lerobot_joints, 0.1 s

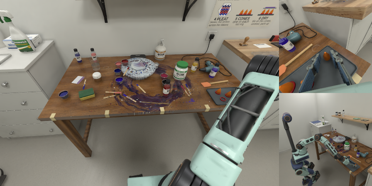R joints 45 58 -17 79 -66 -30 -119, 560 -604 38, 71 -42 -57, -50 -87 1, 39. Torso joints 256. Base. Head -4 45. Camera 1 129 615, 71 -5 -71, -7 -100 0
{"j1.pos": 45.3, "j2.pos": 57.6, "j3.pos": -16.7, "j4.pos": 78.9, "j5.pos": -66.3, "j6.pos": -30.1, "j7.pos": -119.5, "grip.pos": 28, "t1.pos": 256.4, "forward.pos": 0.0, "left.pos": 0.0, "turn_left.pos": 0.0, "pan.pos": -4.0, "tilt.pos": 44.9}

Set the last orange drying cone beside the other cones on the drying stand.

{"j1.pos": 45.5, "j2.pos": 57.6, "j3.pos": -16.6, "j4.pos": 78.6, "j5.pos": -67.4, "j6.pos": -30.2, "j7.pos": -118.1, "grip.pos": 16, "t1.pos": 256.4, "forward.pos": 0.0, "left.pos": 0.0, "turn_left.pos": 0.0, "pan.pos": -3.9, "tilt.pos": 44.9}
